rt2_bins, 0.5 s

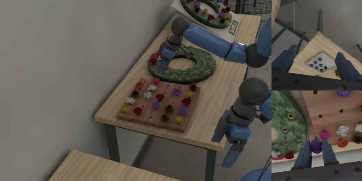R 547 -429 847, 30 -17 -94, 49 87 0, 27. L 454 137 887, 30 0 -95, 0 100 0, 94. Base. Camera 716 800 1618, -2 -81 -58, -99 8 -7

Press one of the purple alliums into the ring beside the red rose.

0 117 44 126 128 129 106 187 128 128 128 128 128 128 0 128 128 128
